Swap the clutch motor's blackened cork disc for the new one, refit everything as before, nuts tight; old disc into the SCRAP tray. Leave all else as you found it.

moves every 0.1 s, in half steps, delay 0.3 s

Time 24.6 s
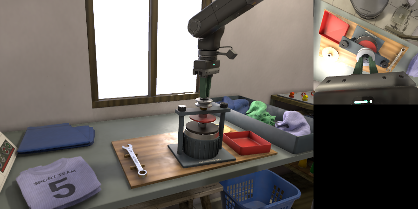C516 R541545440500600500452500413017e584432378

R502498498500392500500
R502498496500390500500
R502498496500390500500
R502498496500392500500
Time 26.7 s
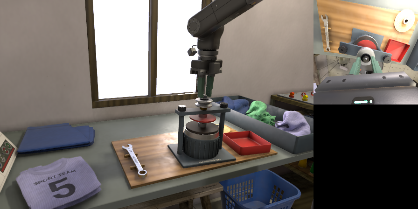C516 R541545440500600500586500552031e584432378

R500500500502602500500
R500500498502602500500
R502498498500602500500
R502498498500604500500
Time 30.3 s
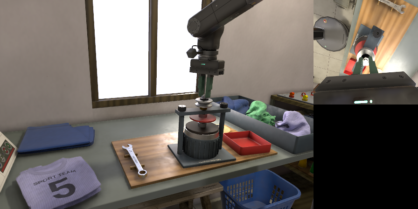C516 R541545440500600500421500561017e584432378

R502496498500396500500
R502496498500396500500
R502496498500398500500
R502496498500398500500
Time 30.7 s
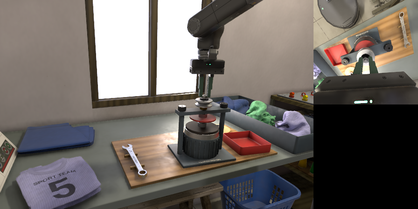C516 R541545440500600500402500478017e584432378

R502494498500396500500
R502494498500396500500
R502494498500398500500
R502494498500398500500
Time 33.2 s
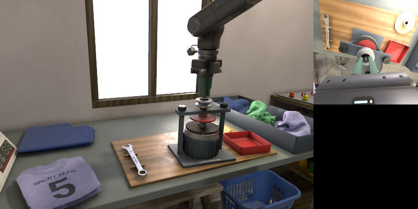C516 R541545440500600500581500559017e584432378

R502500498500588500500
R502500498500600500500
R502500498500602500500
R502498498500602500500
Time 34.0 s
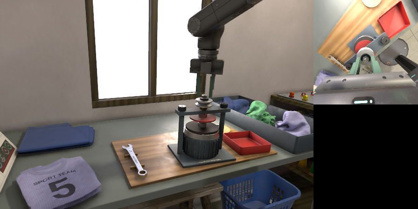C516 R541545440500600500587500451031e584432378

R502498498500602500500
R502498498500602500500
R502498498500604500500
R500498500500604500500
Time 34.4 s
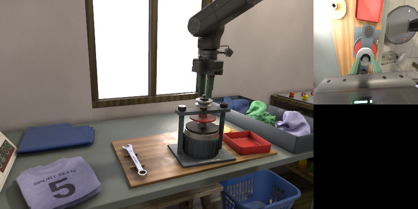C516 R541545440500600500528500404031e584432378

R500498500500602500500
R502498498500602500500
R502498498500602500500
R502498498500602500500
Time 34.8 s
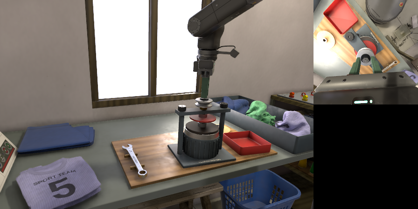C516 R541545440500600500452500412031e584432378

R502498498500602500500
R502498498500604502500
R502498498502604502500
R502498498500602500500
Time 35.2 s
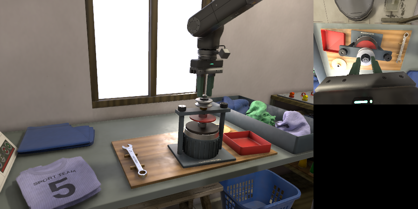C516 R541545440500600500404500471031e584432378

R502500498500602500500
R502500500500602500500
R502498498500602500500
R502498498500604500500
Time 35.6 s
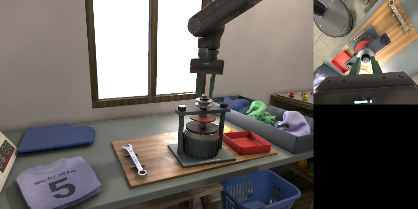C516 R541544440500600500412500547031e584432378

R502498498500596500469
R502498498500560500500
R502498500500522500500
R502498498500502500500
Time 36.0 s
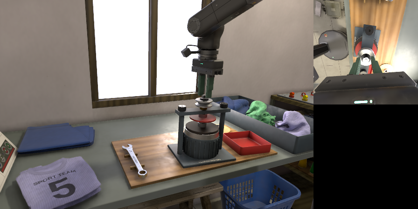C516 R541545440500600500462500592031e584432378

R502498498500490500500
R502498498500468500500
R502498498500442500500
R502498498500420500500
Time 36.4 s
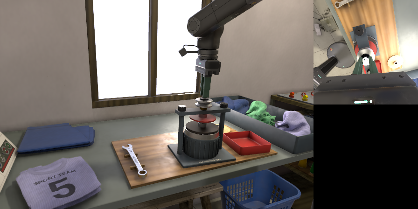C516 R541545440500600500487500599017e584432378

R502498498500404500500
R502498498500398500500
R502498496500398500500
R502498496500398500500
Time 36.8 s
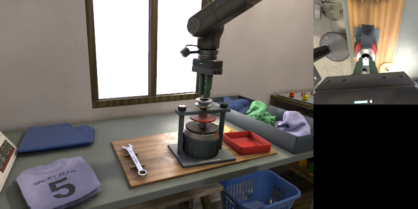C516 R541545440500600500442500581017e584432378

R502496496500396500500
R502496496500396500500
R502496496498396500500
R502496496498398500500
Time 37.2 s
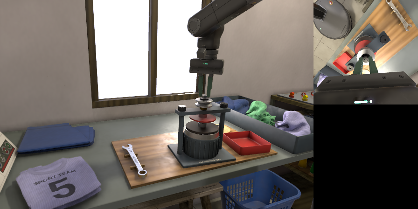C516 R541544440500600501401500517017e584431378

R502496496500398500500
R502496496500396500500
R502496496500396500500
R502496496500398500500
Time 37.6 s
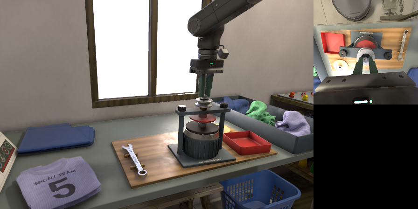C516 R541544440500600500413500451017e584431378

R502494498500398498500
R502494498500396498500
R502494498500396500500
R502494498500398500500
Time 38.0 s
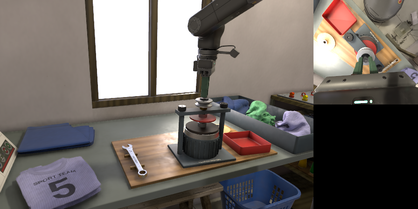C516 R541544440499600500483500401017e584431378

R502494498500398500500
R502494498500396500500
R502494498500396500500
R502492498500398500500
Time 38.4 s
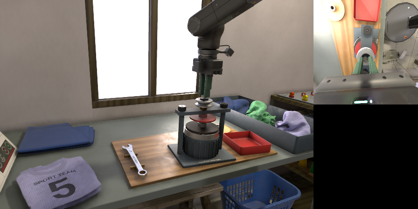C516 R541544440500600500557500418017e584431378

R502492498500398500500
R502492498500396500500
R502492498500400500500
R502492498500412500500
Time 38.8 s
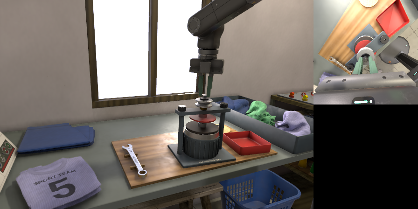C516 R541544440500600500598500482017e584431378

R502492498500430500500
R502492498500460500500
hold
hold
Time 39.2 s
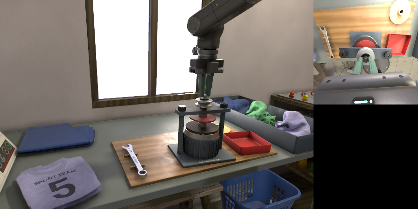C516 R541544440501600500586500550017e584431378

R502494498500502502514
R502498498500506502500
R502498498500518500500
R502498498500534500500
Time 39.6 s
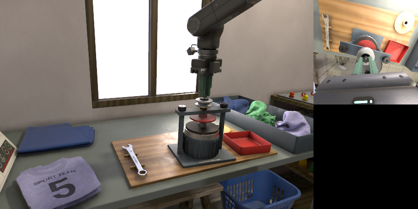C516 R541544440501600500580500560017e584431378

R502500498500562500500
R502500498500588500500
R502500498500600500500
R502498498500602500500
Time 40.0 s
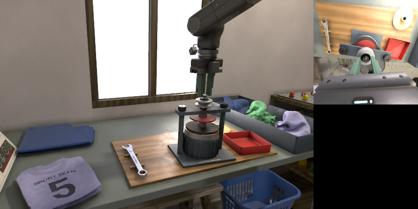C516 R541544440500600500591500542031e584431378

R502498498500602500500
R502500498500602500500
R502500498500604500500
R502498500500604500500
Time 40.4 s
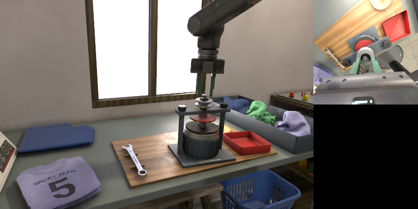C516 R541544440500600500595500469031e584431378

R502498500500602500500
R502498498500602500500
R500498498500602500500
R500498498500602500500
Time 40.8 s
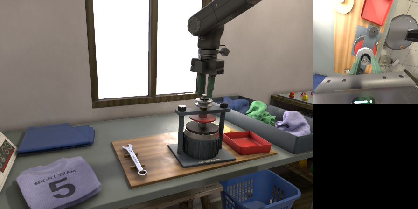C516 R541544440500600500546500411031e584432378

R502500498500604500500
R502500498500604500500
R502498498500602500500
R502498498500602500500
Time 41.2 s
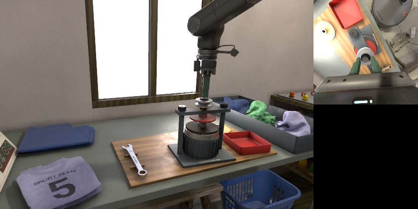C516 R541544440500600500470500405031e584432378

R502498498500602500500
R502498500500602500500
R502498500500602500500
R502498498500604500500
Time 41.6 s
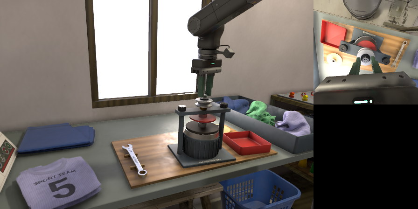C516 R541544440500600500411500454031e584431378

R502498498500604500500
R502498498500602500500
R502498498502602500500
R502498498502602500500
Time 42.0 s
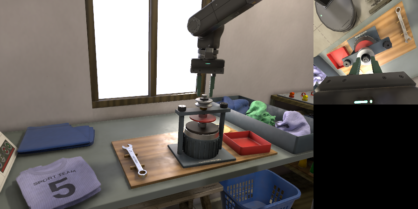C516 R541544440500600500405500530031e584432378

R502498498500602500500
R502500500500596500469
R500500500500562500500
hold
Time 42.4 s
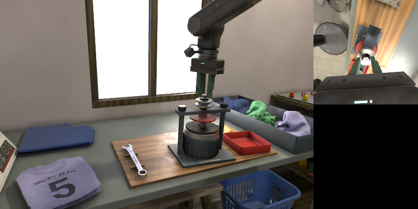C516 R541544440500600500453500588031e584431378

hold
R502498498500490500500
R502498498500466500500
R502498498500442502500
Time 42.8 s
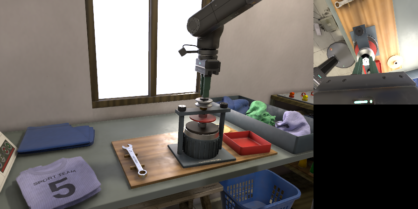C516 R541544440501600500488500599017e584432378

R502496498500420502500
R502496498500406500500
R502496498500398500500
R502496498500396500500
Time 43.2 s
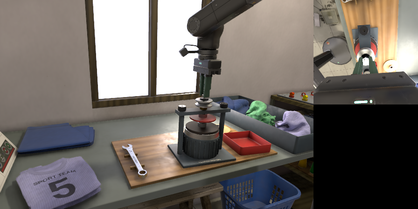C516 R541544440500600500457500590017e584432378

R502496498500398500500
R502496498500398500500
R502496498500396500500
R502494498500396500500
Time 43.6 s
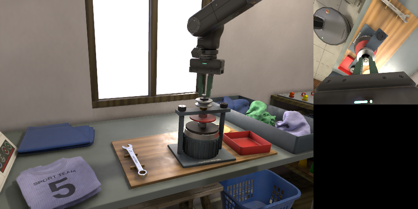C516 R541544440500600500406500535017e584431378

R502494498500398500500
R502494498500398500500
R502494498500396500500
R502494498500396500500
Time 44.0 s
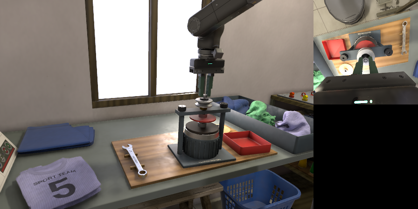C516 R541544440500600500409500459017e584431378

R502494498498398500500
R502494498498398500500
R502494498500396500500
R502492498500396500500
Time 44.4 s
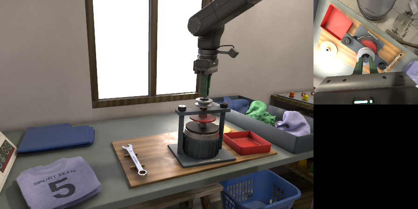C516 R541544440500600500464500407017e584431378

R502492498500398500500
R502492498500398500500
R502492496500396500500
R502492496500396500500
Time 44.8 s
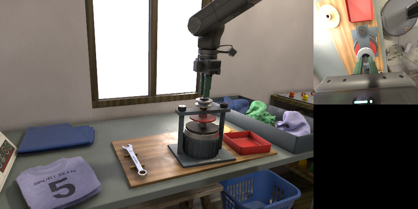C516 R541544440500600500532500405017e584431378

R502492496500398500500
R502492496500398500500
R502492496500396498500
R502490496500398498500
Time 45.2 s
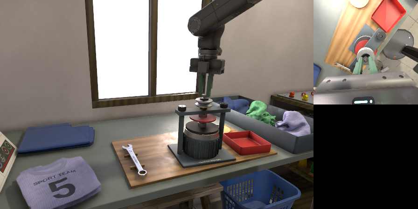C516 R541544440500600500593500464017e584431378

R502490496500412500500
R502490496500430500500
R502490496500460500500
hold
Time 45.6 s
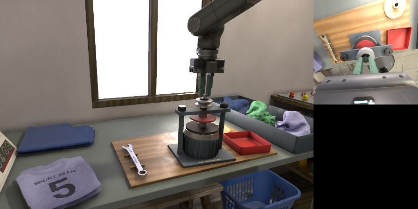C516 R541544440500600500592500538017e584431378

hold
R502494496500502500514
R502496496500506500500
R502496496500518498500
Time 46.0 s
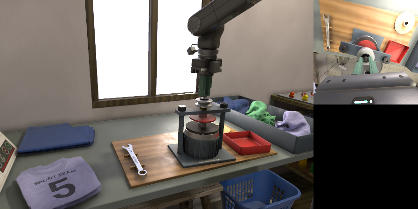C516 R541544440500600500580500560017e584431378

R502498496500534498500
R502500498500564500500
R502502500500590500500
R502500500500600500500
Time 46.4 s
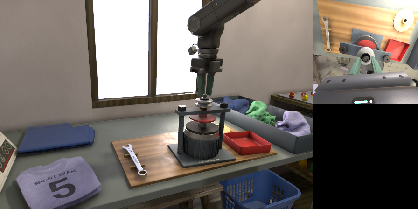C516 R541544440500600500587500549031e584431378

R502498500500602500500
R502498498500604500500
R502498498500604500500
R502500498500602500500
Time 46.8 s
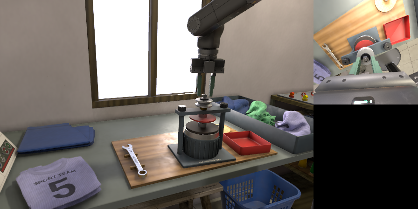C516 R541544440500600500598500479031e584431378

R502500498500602500500
R502498498500602500500
R502498498500602500500
R502498498500604500500
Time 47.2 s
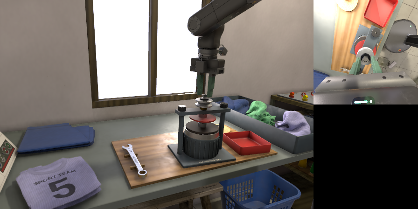C516 R541544440500600500554500416031e584431378

R500498500500604500500
R500498500500602500500
R502498498500602500500
R502498498500602500500
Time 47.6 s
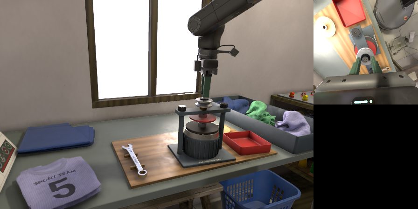C516 R541544440500600500479500402031e584431378

R502498498500602500500
R502500498500602500500
R502498498500604500500
R502498498500604500500
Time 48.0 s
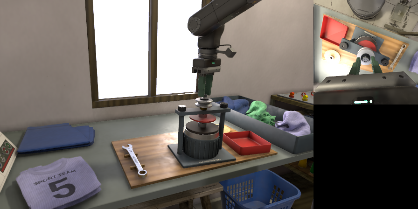C516 R541544440500600500417500445031e584431378

R502498498500602500500
R502498498500602500500
R502498500500602500500
R502498498500602500500
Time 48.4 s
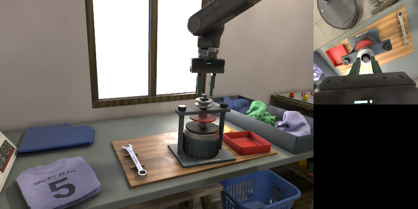C516 R541544440500600500402500520031e584431378

R502498498500604500500
R502498498502604500500
R502498498502596500469
R502500498500560500500
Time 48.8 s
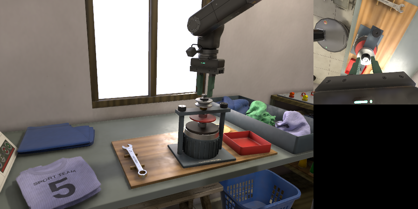C516 R541544440500600500445500583031e584431378

R502500500500522500500
R502498500500502500500
R502498498500490500500
R502498498500466500500
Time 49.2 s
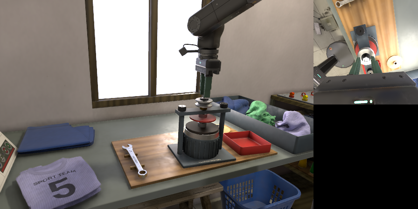C516 R541544440500600500488500599023e584432378

R502496498500442500500
R502496498500420500500
R502496498500404500500
R500498498500398500500
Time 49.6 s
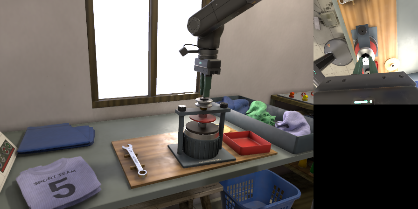C516 R541544440501600500465500594017e584431378

R500498498500398500500
R502498498498398500500
R502498498498398500500
R502498498500396500500
